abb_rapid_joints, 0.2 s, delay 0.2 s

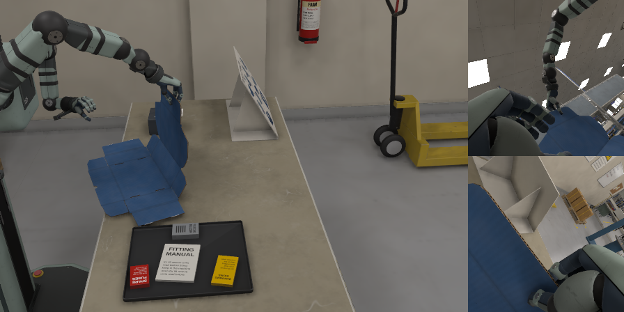R joints 137 -2 32 87 17 -11 -16, 597 8 279, 5 1 -100, 91 41 5, 0, tips 12 34 104, 18 43 105, 2 43 106, -9 42 102. L joints -6 81 95 105 -83 -53 -111, 250 271 125, 58 -72 -38, -24 29 -93, 35, tips 13 -15 104, 18 -63 106, 4 -63 105, -11 -64 102. Torso joints 828. Base. Camera 673 -1579 975, 7 86 -50, 100 -9 -1
T_ROB_R: MoveAbsJ [136.8,-2.2,32.3,87.1,17.0,-10.9,-15.8], vmax, fine, tool0;
T_ROB_R: g_MoveTo 0.0;
T_ROB_R: Set_thumb [12.3,34.0,104.1];
T_ROB_R: Set_index [17.7,43.1,105.5];
T_ROB_R: Set_middle [2.3,42.5,105.7];
T_ROB_R: Set_ring [-9.5,41.8,101.8];
T_ROB_L: MoveAbsJ [-5.9,81.1,94.9,105.4,-83.4,-53.4,-110.8], vmax, fine, tool0;
T_ROB_L: g_MoveTo 35.1;
T_ROB_L: Set_thumb [12.8,-15.3,104.1];
T_ROB_L: Set_index [17.8,-63.3,105.6];
T_ROB_L: Set_middle [3.7,-62.7,105.4];
T_ROB_L: Set_ring [-10.5,-63.6,102.0];
Set_torso [827.5];
Set_base [0.0,0.0,0.0];

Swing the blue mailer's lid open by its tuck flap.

T_ROB_R: MoveAbsJ [138.6,-2.7,31.9,89.6,24.6,-8.9,-6.0], vmax, fine, tool0;
T_ROB_R: Set_thumb [15.0,70.3,81.0];
T_ROB_R: Set_index [14.6,16.8,88.8];
T_ROB_R: Set_middle [4.2,31.6,99.8];
T_ROB_R: Set_ring [-9.1,34.1,97.4];
T_ROB_L: g_MoveTo 35.5;
T_ROB_L: Set_thumb [12.6,-14.7,104.4];
T_ROB_L: Set_index [17.8,-63.2,105.5];
T_ROB_L: Set_middle [3.8,-62.8,105.3];
T_ROB_L: Set_ring [-10.5,-63.2,102.0];
Set_base [0.0,-0.3,0.0];
